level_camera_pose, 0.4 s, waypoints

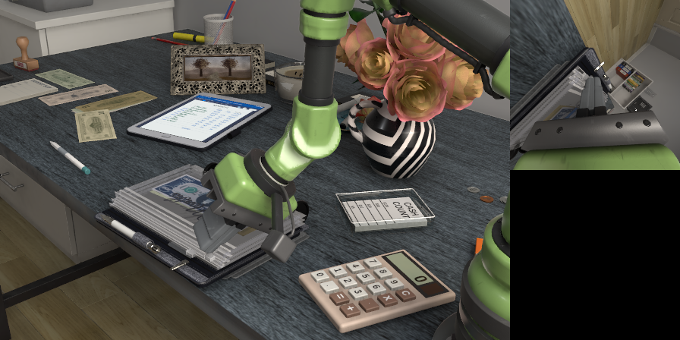R -59 399 672, -67 74 6, -67 -57 -47, 0. Camera 1199, 0 42 91, 100 1 0
R485600418433574506433443453000

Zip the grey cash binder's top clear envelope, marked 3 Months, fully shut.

R487601416434575506432444453000
